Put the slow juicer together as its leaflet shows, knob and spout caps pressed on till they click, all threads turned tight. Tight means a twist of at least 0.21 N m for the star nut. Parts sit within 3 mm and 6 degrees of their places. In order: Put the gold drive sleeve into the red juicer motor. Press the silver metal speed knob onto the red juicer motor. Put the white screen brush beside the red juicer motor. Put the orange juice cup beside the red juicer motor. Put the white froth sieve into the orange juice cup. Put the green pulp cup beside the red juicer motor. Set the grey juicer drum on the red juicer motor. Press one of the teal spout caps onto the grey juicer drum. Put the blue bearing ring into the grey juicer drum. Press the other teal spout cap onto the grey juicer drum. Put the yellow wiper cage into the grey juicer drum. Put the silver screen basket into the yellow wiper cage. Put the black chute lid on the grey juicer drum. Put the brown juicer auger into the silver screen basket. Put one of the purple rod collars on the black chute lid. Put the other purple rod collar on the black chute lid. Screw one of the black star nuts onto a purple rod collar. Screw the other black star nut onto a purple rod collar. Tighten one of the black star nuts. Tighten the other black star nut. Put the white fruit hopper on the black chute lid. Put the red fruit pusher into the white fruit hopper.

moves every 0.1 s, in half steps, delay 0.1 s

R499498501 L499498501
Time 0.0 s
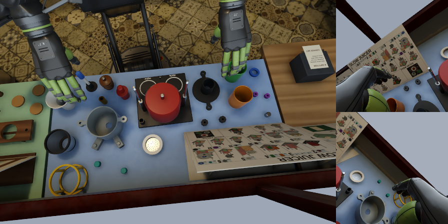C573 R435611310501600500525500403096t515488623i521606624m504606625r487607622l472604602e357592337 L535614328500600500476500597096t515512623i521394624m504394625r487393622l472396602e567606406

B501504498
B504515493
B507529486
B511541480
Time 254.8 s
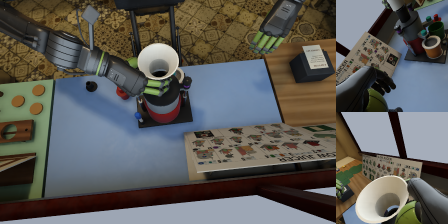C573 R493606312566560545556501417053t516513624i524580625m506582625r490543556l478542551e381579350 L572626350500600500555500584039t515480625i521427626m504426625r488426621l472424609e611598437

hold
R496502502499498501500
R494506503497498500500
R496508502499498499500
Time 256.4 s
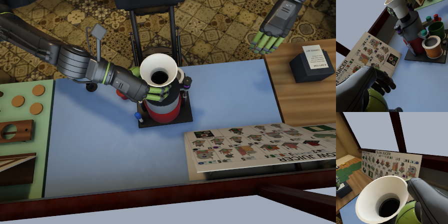C573 R492618312565561546557501418053t515513624i524580625m506582625r490543556l478542551e380585349 L572626350500600500555500584039t515480625i521427626m504426625r488426621l472424609e611598437

R497528503
R499516501
Re500500500
hold
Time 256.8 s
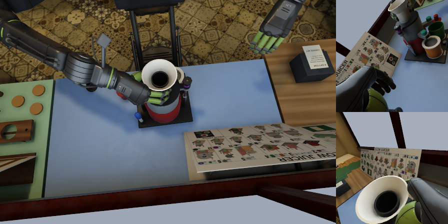C573 R492624312565561546557500418053t515513624i524580625m506582625r490543556l478542551e380589348 L572626350500600500555500584039t515480625i521427626m504426625r488426621l472424609e611598437

hold
hold
R496498502500498500500t500514498i500494499m500493499
R496498502500496500500t500505500i500498500m500498500
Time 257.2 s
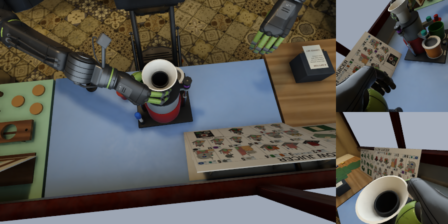C573 R492624312565561546557500418053t515513624i524580625m506582625r490543556l478542551e380589348 L572626350500600500555500584039t515480625i521427626m504426625r488426621l472424609e611598437

R499498501t500499500i500501500m500501500
R497496500t500497500i500503500m500503500
R491492498500502500500t500495500i500505500m500505500
R483486492t500488500i500512500m500512500r500500503l500498504
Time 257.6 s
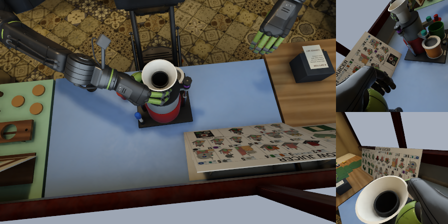C573 R492624312564561547558501419058t515511624i524583625m506584625r490543556l478542551e381589348 L572626350500600500555500584039t515480625i521427626m504426625r488426621l472424609e611598437

R473476485t500490500i500509500m500508500r500499504l500499503
R464468480t500494500r500498507l501498506
R461464477r500499504l500500503e488492510
R462466476r500501504l500500503
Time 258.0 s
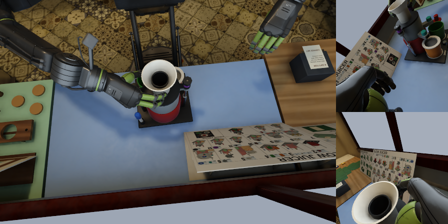C573 R486619308565561546558501418077t515501624i524592625m506593625r490541561l478540556e378589350 L572626350500600500555500584039t515480625i521427626m504426625r488426621l472424609e611598437

R471472481r500500502l500500502
R480480489r500500502
R490488496
Rr500499501l500500501
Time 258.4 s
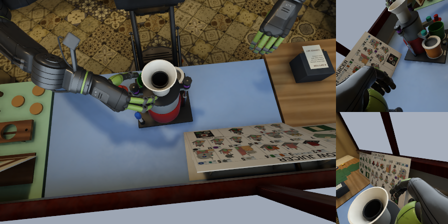C573 R481613304565561546558501418077t515501624i524593625m506593625r490541564l478540558e377588351 L572626350500600500555500584039t515480625i521427626m504426625r488426621l472424609e611599437

R497498503r500499501
hold
R496498502t500506500i500494500m500494500r500500501l501499501
R484496496494500503500t500512500i500488500m500488500r500500501
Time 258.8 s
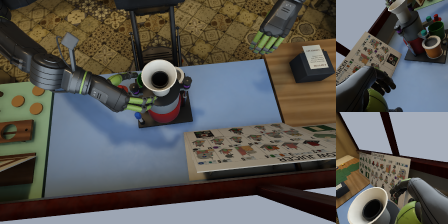C573 R481613304565561546558501418077t515501624i524592625m506593625r490540565l478540559e377588351 L572626350500600500555500584039t515480625i521427626m504426625r488426621l472424609e611599437

R468494490490496507500t500512500i500488500m500488500
R446490482485492513500t500511500i500488500m500488500
R428490477481490521500t500509500i500495500m500495500e486484515
R426502489478490523500t500503500i500495500m500495500e482482519
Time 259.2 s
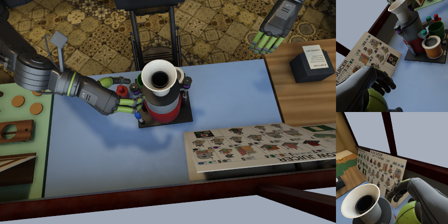C573 R472613301558569543561498421049t515514624i524578625m506579625r490540566l479539560e375588352 L572626350500600500555500584039t515480625i521427626m504426625r488426621l472424609e611599437

R434522504477490522500t500502500m500497500
R441542522478488521500m500498500
R449554535478488523500t500507499i499496499m500496499r500500498l500500499
R453562539478488523500t500503500i500498500m500498500r499500500
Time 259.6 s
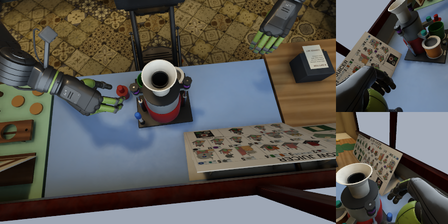C573 R458620302542584534567496426043t515517624i524575625m506575625r490540566l479539560e370586358 L572626350500600500555500584039t515480625i521427626m504426625r488426621l472424609e611599437

R455562540477488522500t500509499i499495500m500495499r500500498l500501498
R464564545477488522500t500498500i500502500m500501500r500500501l500500501e469502537
R478564550480490522500i500502500l500500501e473502532
R492566555480490522500e481506523
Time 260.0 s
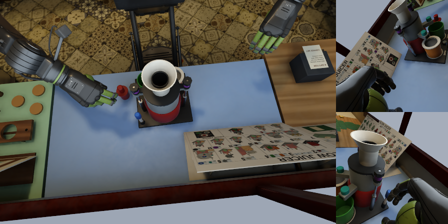C573 R448634310524595521574496433035t515523624i523572625m506572625r490540565l479539559e362588366 L572625350500600500555500584039t515480625i521427626m504426625r488426621l472424609e612599437

R501568558478488523500
R505566559477488522500
R505562556478490521500
R502550545485492516500
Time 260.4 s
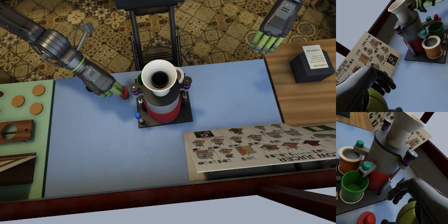C573 R448649322507600506580498440040t515519624i523574625m506574625r490540566l478539560e359590369 L572625350500600500555500584039t515480625i521427626m504426625r488426621l472424609e611599437

R501534531489494512500
R501518514
hold
hold
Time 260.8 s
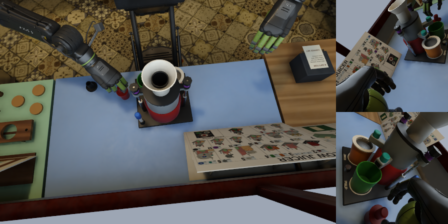C573 R448656327500600499582500442040t515519624i523574625m506574625r490540566l478539560e359592369 L572625350500600500555500584039t515480625i521427626m504426625r488426621l472424609e611599437

R499498501
R499500501t500505500i500496500m500496500
R497518500
R497534500i500496500m500496500
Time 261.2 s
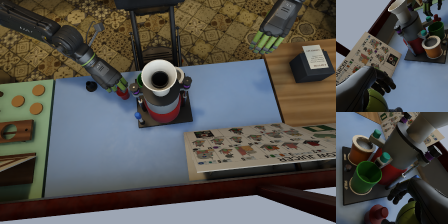C573 R448656327500600499582500442036t515521624i523573625m506572625r490540566l478539560e359592369 L572625350500600500555500584039t515480625i521427626m504426625r488426621l472424609e611599437

R497536500t500503500i500496500m500496500
R499528499t500503500i500496500m500496500e504502493
R500516500i500496500m500496500e507498493
Rt500503500i500496500m500496500e503498497
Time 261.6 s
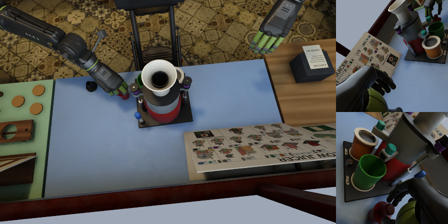C573 R448664327500600500582500442027t515526624i523567625m506567625r490540566l478539560e359594368 L572625350500600500555500584039t515480625i521427626m504426625r488426621l472424609e611598437

Rt500503500i500496500m500496500
Rt500503500i500496500m500496500
Rt500503500i500495500m500496500
Rt499499500i500495500m500496500
